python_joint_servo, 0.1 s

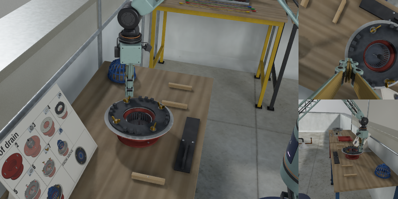R joints -3 42 94 0 44 -16, 850 50 129, -1 0 -100, -33 94 0, 0. Torso joints 146. Base. Camera 517 1266 931, 16 -82 -55, -97 -23 5
arm.servo_j([-0.060, 0.732, 1.649, 0.004, 0.769, -0.279])
arm.gripper.move(0.000)
torso.move(0.146)
base.move(0.000, 0.000, 0.000)

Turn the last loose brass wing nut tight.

arm.servo_j([-0.088, 0.704, 1.714, -0.008, 0.733, -0.225])
